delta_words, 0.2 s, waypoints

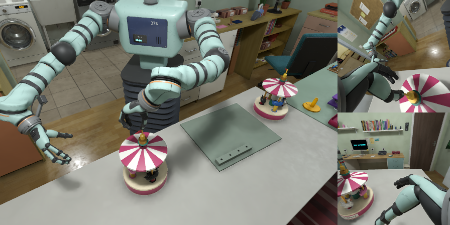R -312 515 418, 69 69 22, 27 3 -96, 81, tips 13 -11 103, 18 89 104, 3 90 106. L -93 441 446, 1 100 0, 98 -1 -18, 27, tips 13 -20 104, 20 -60 106, 5 -59 105. Base. Camera 711, 2 65 76, 100 -2 0

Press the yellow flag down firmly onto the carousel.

R right 0 tipaway 0 close 1t500500500i500500500m499500500 L down 8 tipaway 0 open 1t500499500i500501500m500500500 B500500500
